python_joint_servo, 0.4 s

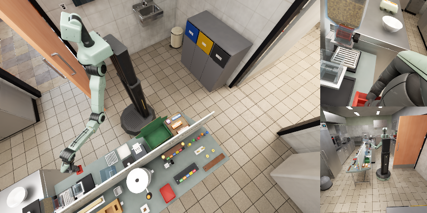R joints -33 41 78 -19 -92 58, 707 359 236, -2 26 -97, 90 -42 -13, 0, tips 20 47 148, 23 63 149, 8 53 76, -13 50 68. Torso joints 711. Base. Camera 167 831 1353, -26 -33 -91, -73 68 -4
arm.servo_j([-0.576, 0.708, 1.356, -0.328, -1.608, 1.009])
arm.gripper.move(0.000)
arm.move_thumb(0.020, 0.047, 0.148)
arm.move_index(0.023, 0.063, 0.149)
arm.move_middle(0.008, 0.053, 0.076)
arm.move_ring(-0.013, 0.050, 0.068)
torso.move(0.711)
base.move(0.000, 0.000, 0.000)

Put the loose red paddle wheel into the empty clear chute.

arm.servo_j([-0.527, 0.862, 1.312, -0.359, -1.619, 0.925])
arm.move_thumb(0.021, 0.060, 0.143)
arm.move_index(0.025, 0.047, 0.143)
arm.move_middle(0.008, 0.055, 0.076)
